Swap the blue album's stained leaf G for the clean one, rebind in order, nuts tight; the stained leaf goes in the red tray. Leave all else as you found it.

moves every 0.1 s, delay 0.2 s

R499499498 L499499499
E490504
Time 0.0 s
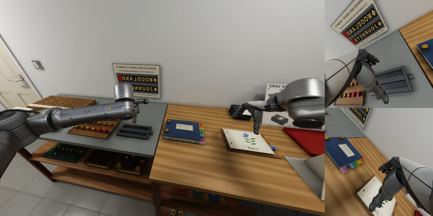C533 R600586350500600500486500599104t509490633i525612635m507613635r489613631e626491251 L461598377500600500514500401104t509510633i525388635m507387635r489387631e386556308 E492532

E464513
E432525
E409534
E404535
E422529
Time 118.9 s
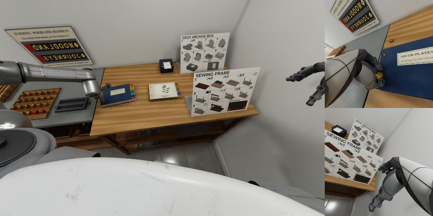C557 R632577320500600500517500599104t509490633i525612635m507613635r489613631e628482218 L390657370500600501572500431023t515469634i525429636m507430635r489457571e365547307 E509557

Lt501482494i499510496m499508496r500500499
L500501499500497500500t504465484i497517493m499516491r500500497
L500500499500479500500t506453474i496523490m499523487e512507515
L500500500500460500500t506456475m499522488r500500497
L500499500499451501500t505457476i497523490m501522489r500500497
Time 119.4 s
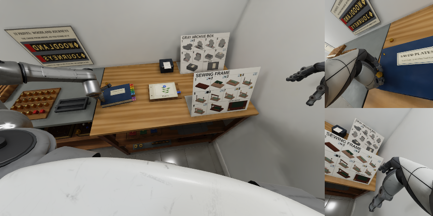C557 R632577320500600500517500599104t509490633i525612635m507613635r489613631e628482218 L391658370501600500576500435014t516465633i525436634m506434634r489457569e365547307 E509557

L500499499499449500500t505458476r500500497
L500499499500448500500t505458477m502521489r500499497
L500499500500448500500t503462481i496518492m501520490r500499497
L500499500500449500500t502468486i496515494m502515493r500499497
L501499500500449499500t500476490i497511496m503512495r500499497
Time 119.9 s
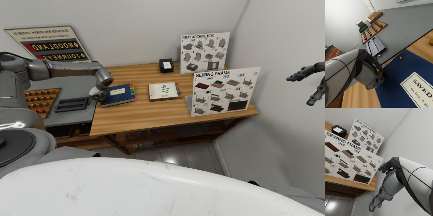C557 R632577320500600500517500599104t509490633i525612635m507613635r489613631e628482218 L390658370500600501598500521011t516463633i526437634m504435634r489456564e375556318 E509557

L501499499500449499500t499483494i499509497m504509496r500499497
L501499500500449499500t498484494i499509497m501510496
L501500500500449500500t498483494i498510496m500512495r500499499
L501499500501449500500t499478492i497513496m500514494r500498499
L501499500501449499500t500473489i496515494m499517492
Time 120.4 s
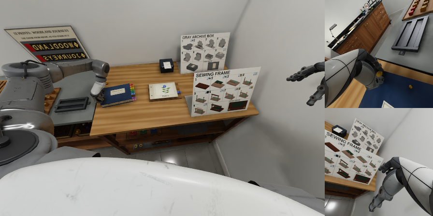C557 R632577320500600500517500599104t509490633i525612635m507613635r489613631e628482218 L390657371500600500538500593013t516464633i526436635m506432635r489455560e383567323 E509557

L501499500501450499500t501467485i496518493m499519491r500499500
L500499500501450500500t501468485
L500499499501449500500t500471487i497516493m500517492
L500499499501449500500t500472487
L499499499501450500500t499476490i497513495m501514494
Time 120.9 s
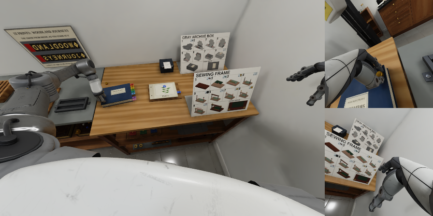C557 R632577320500600500517500599104t509490633i525612635m507613635r489613631e628482218 L390657371500600499446501584012t516463633i526436635m505434634r489453560e382575319 E509557

L499499499501449500500t499476491
L499499499502449500500t499474489i497515494m501515493
L499499499502449500500t499474489
L499500498501449500500t499474489i497514494m500514493
L499499498501449500500t498475490m499514494
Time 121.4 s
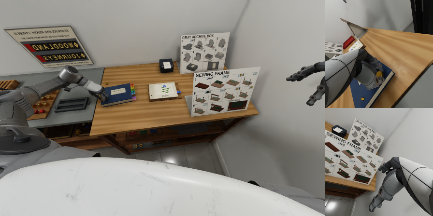C557 R632577320500600500517500599104t509490633i525612635m507613635r489613631e628482218 L390657371500600500400500505013t516464633i526436635m507433635r489453560e366577300 E509557

L499499498501452500500t498475490i497513495
L499499498501470500500t498474489i497514494m499515493
Lt499473488i497515494m500516493
Lt498473488
Lt498472488
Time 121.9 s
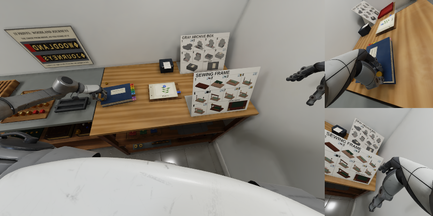C557 R632577320500600500517500599104t509490633i525612635m507613635r489613631e628482218 L390657371501600499424500435013t516464633i526436634m505433635r489453560e354570282 E509557

Lt498479492i498512496m500512495
L499497498501503501500t499493498i499504499m500504499
L499496498501505502500t500501500i499500500m501500500
L499496498501505502500i499500500m500500499
L499496498500508501500t500501500i500500499m500500499
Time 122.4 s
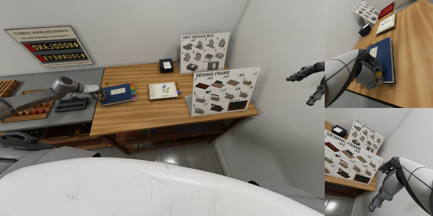C557 R632577320500600500517500599104t509490633i525612635m507613635r489613631e628482218 L390657370501600500423501437014t516464633i526435635m505433635r489453560e354569281 E509557

L499496498500526501500t500501500i500501499m500500499
L499495498500546501500t500503500i500499499m500499499
L500495498499555501500t499507500i499495499m501495499r500502503
L500496499499557501500t499507501i499493500m501494500r500501505
L501498500499557501500m502494500r500501506
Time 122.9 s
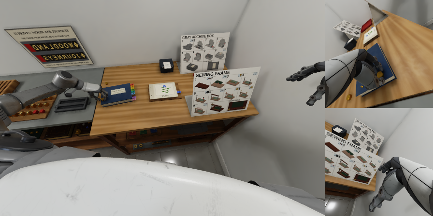C557 R632577320500600500517500599104t509490633i525612635m507613635r489613631e628482218 L390656370499600501402500480021t516467633i526431635m505428635r489453560e358573288 E509557

L502498500499557501500t499503501m501499501r500501506
L502498499499557502500r500501505
L502498499499557502500m500502500r500502504
L501498499498557502500r500501503
L501498499499557503500
